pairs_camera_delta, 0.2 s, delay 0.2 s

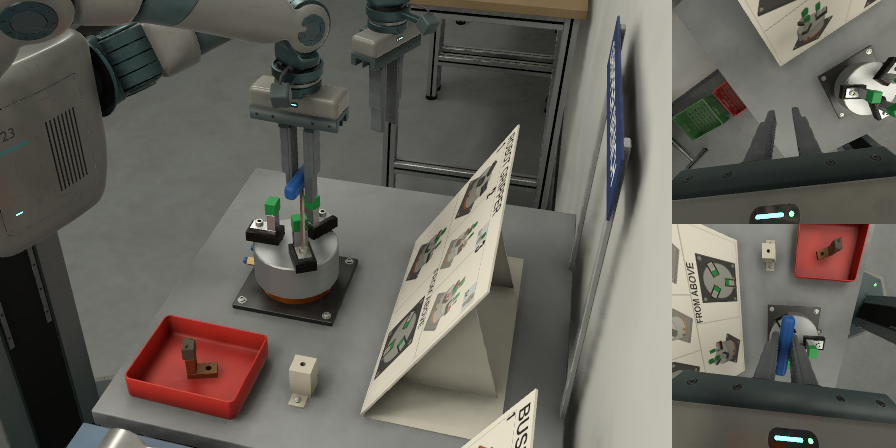R -50 -50 1176, 1 82 58, -94 -20 29, 17. L 83 -177 1360, 1 81 58, -62 46 -63, 28. Base. Camera 877, 0 -81 -58

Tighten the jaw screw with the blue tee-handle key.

R: position x=+0 y=-8 z=-4 rotation rx=+0.0 ry=-13.5 rz=-9.8 grip=-17 | L: position x=+0 y=+0 z=+0 | base forward=+0 left=+0 turn_left=+0.0
